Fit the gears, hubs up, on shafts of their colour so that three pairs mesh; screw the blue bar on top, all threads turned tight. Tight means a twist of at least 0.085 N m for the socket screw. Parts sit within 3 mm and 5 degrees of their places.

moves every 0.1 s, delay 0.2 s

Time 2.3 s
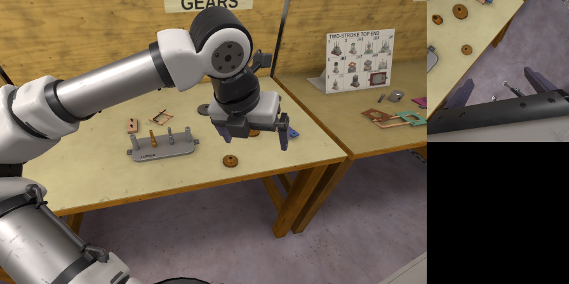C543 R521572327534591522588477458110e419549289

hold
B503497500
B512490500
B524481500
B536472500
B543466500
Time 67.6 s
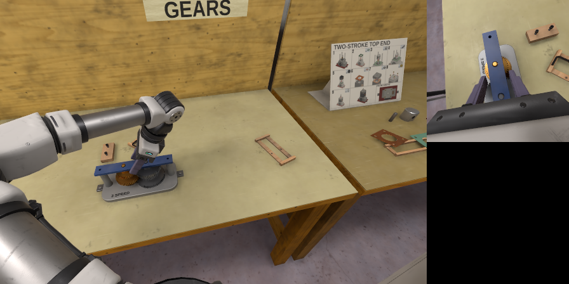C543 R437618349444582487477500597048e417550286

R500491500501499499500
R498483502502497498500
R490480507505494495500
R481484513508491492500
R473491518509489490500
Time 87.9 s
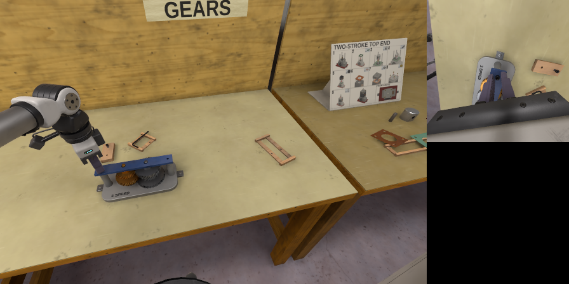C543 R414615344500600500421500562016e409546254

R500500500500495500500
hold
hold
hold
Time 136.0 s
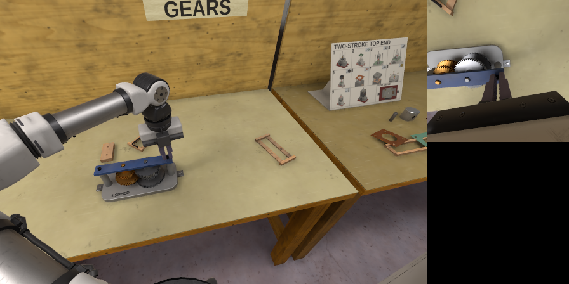C543 R462615355500600500599500516008e412556280

R499500499500558500500
R499500499500555500500
R499500499500537501500
R499500499499518501500
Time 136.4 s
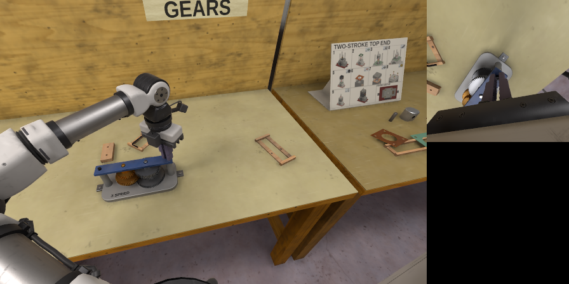C543 R463615355500600500579500438008e411562281

hold
hold
R499500499500500500500
hold
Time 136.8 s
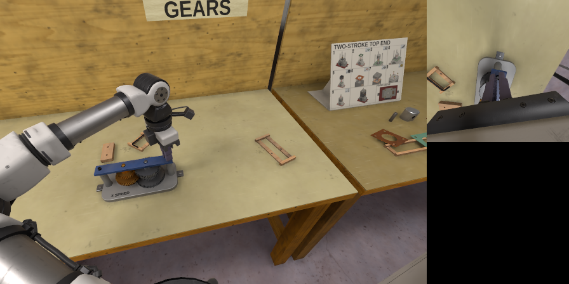C543 R463615355500600500561500421008e411563282

R499500499500504500500
R499500499500523500500
R499500499500544501500
R499500499500557501500
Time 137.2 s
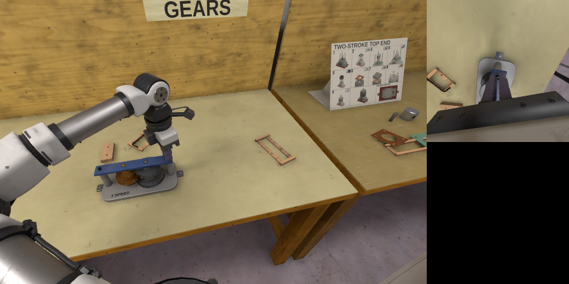C543 R463615355500600500552500414008e411564281

R499500500500560501500
R499500500500561500500
R499501500500561500500
R500501500500561501500
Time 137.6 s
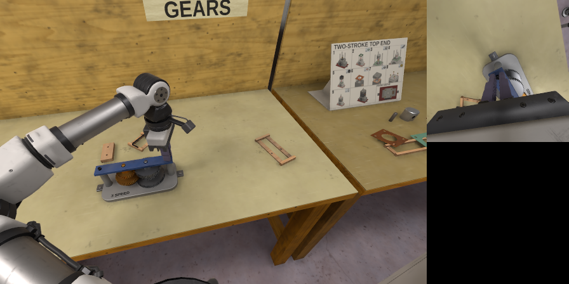C543 R462615355500600500474500403009e411567282

R500501499500560501500
R500501499500559500500
R500501499500560500500e500512502
R500501500500561500500
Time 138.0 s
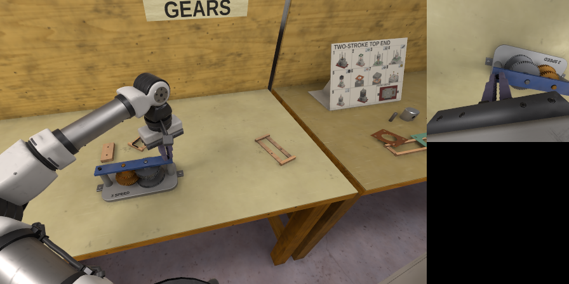C543 R462615355500600500411500454008e411570283

R500501500500559500512
R500501500500547500500
R500501500500534500500
R500501500500519500500
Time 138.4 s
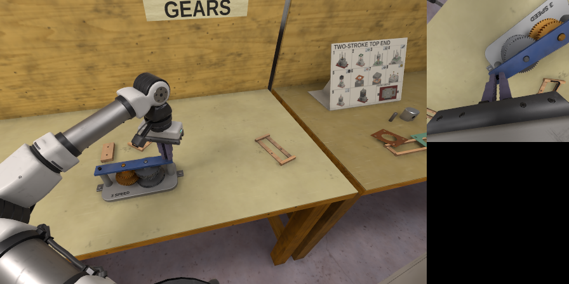C543 R462615355500600500405500530008e411574284

hold
hold
hold
hold
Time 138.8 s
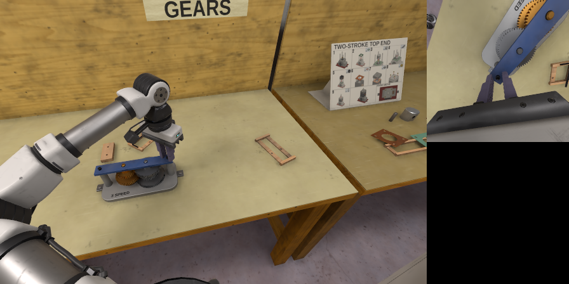C543 R462615355500600500411500546020e411574284

hold
R499494500500492500500e500488498
R497489500500483500500e500475495
R493488499501468500500e499476492
R489491498500456500500e498485491
R486494497500447500500e497489489
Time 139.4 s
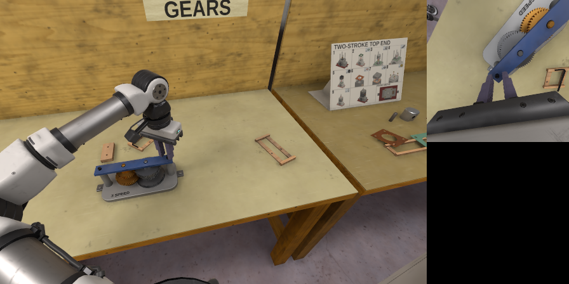C543 R461612355500600500403500524020e411567282

R485496496500444500500e497489488
R484497496500443500500e497488487
R484498496500442499500e497488486
R484499496500442499500
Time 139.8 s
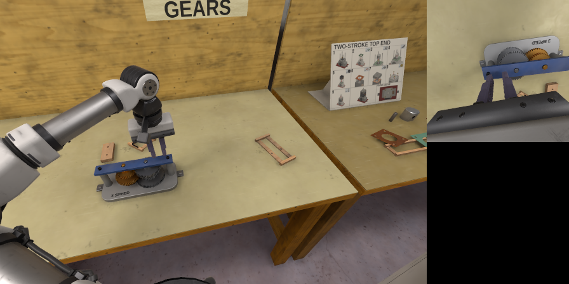C543 R455610353499600500414499449020e409562277

R483498496500442500500
R484499497500443500500
R484499497500443500500
R483499497500442500500e498494488
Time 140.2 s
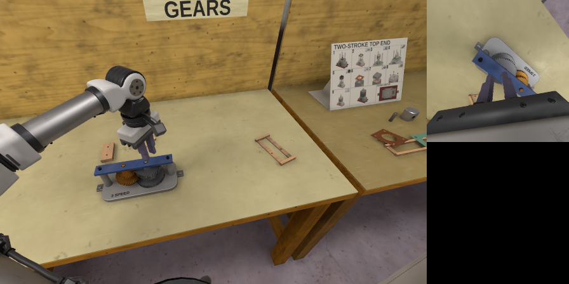C543 R449609352500600500478500402020e409557272

R483499496500442500500e498496489
R484500496500443500500
R484500496500443500500
R484500496501442500500
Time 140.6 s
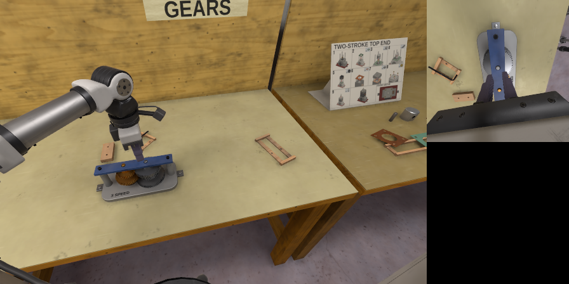C543 R442609350500600500556500417020e408554267

R483500496500442500500
R483500496500442500500
R484500497500443500500e500493491
R484500496501443500500e498500491
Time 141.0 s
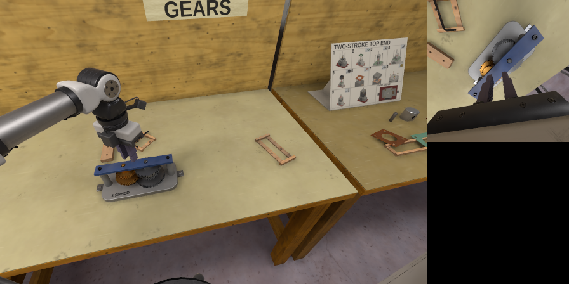C543 R435609349500600500599500485020e409549263

R484500496500443500500e496507492
R484500496500442500500e498502493
R484501497500442500500e501494493
R483501497500442500500e498502492
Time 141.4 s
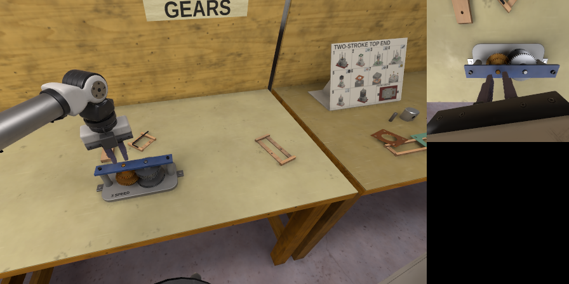C543 R429609347500600500579500561020e408550259

R484501497500443500500e498503493
R484501496500442500500e500497493
R484501496500442500500e499499493
R484501496500444500500e498504495
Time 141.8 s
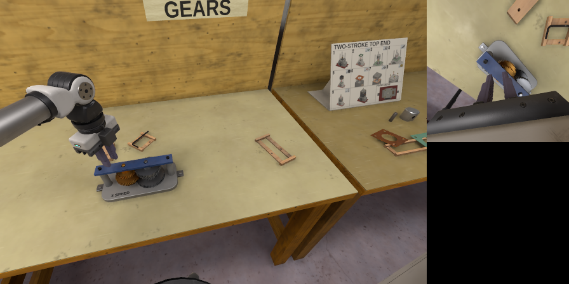C543 R422610345500600500509500600020e408549257

R485502497500447500500e499501494
R486503497500453500500
R489503497500461500500
R493504498500472500500
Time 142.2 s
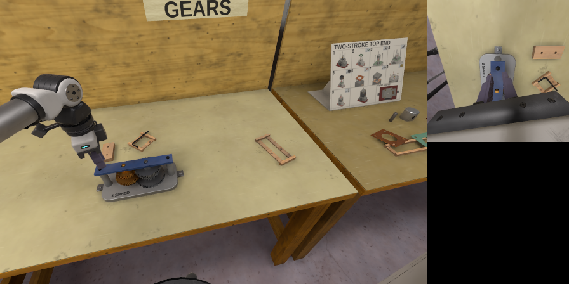C543 R416611344500600500439500579020e408549255

R497506500500483500500
R499504500500492500500
hold
hold
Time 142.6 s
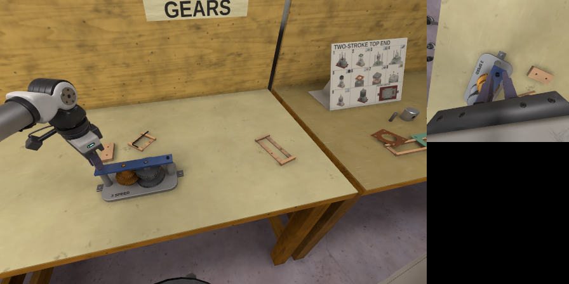C543 R414612344500600500419500558020e408548254

hold
R501503500
R501506500
R501508500
R501507500
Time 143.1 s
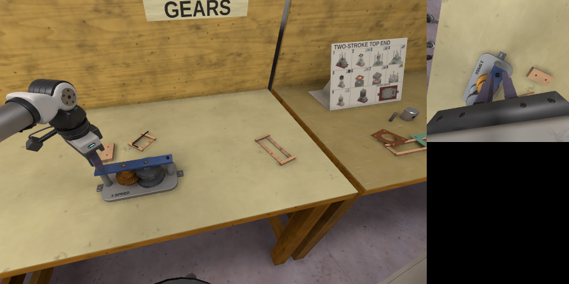C543 R414613343500600500419500558020e408548254

hold
hold
R500500500
R500500500500500500480
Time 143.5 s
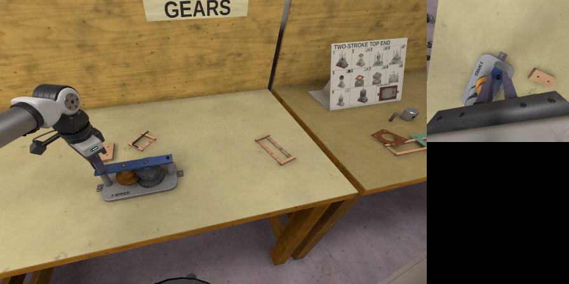C543 R414615343500600500419500558020e408549254

hold
hold
hold
hold
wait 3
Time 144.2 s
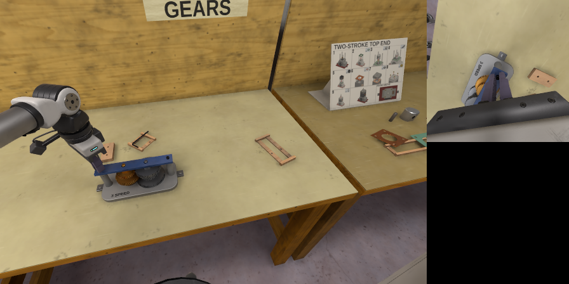C543 R414615344500600500419500558008e408549254

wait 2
R500500500500523500500
R500501500500546500500
R500500500500558500500
R500500500500559500500
R500500500500559500500
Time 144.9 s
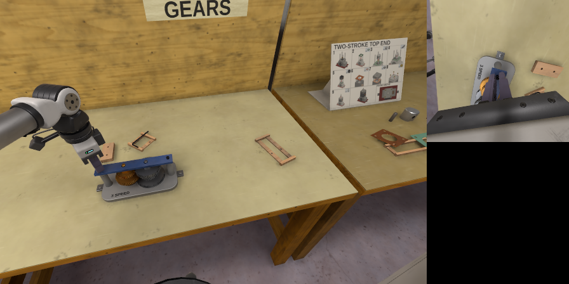C543 R414615344500600500449500586008e407552254

R500500500500559500500e496515500
R500500500500559500500
R500500500500559501500
R500500500500559501500
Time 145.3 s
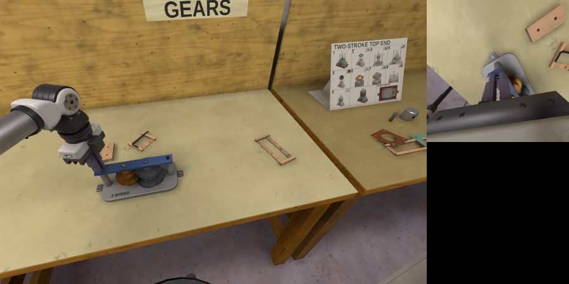C543 R414615344500600500529500596008e405558254

R500500500500557501500
R500500500500545500500
R500500500500530500500
R500500500500515500500
